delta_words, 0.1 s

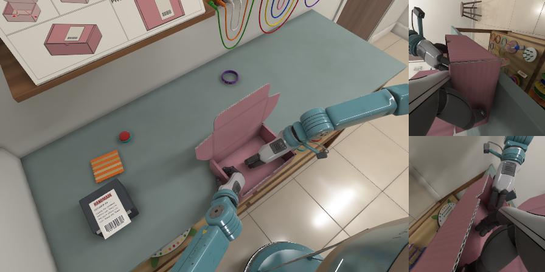R 179 729 349, -13 96 25, -89 -1 -45, 72, tips 14 5 124, 20 92 125, 4 90 125. L 38 721 281, -44 70 56, -79 0 -62, 5, tips 16 -41 122, 21 -61 123, 4 -60 128. Base. Camera 1547, -2 86 52, 100 2 0

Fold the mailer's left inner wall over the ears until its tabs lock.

R up 37 away 2 tipnear 2 cw 2 tipright 1 open 7t501495500i501502501m500504500 L left 4 up 1 away 2 tipaway 0 close 5t506481491i500504498m500508497 B500500500
